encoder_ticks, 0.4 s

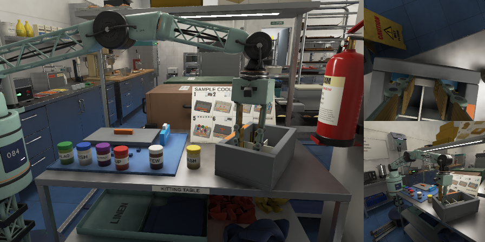R joints 3 73 30 -4 79 -63, 1120 -76 977, -3 -7 -100, -88 48 0, 43. Torso joints 200. Base. Camera 988 -861 1302, -12 95 -28, 99 12 -2
2080,2877,2390,2003,2944,1328,43,200,0,0,2048

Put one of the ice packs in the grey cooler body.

2080,2879,2388,2004,2946,1326,54,200,0,0,2048
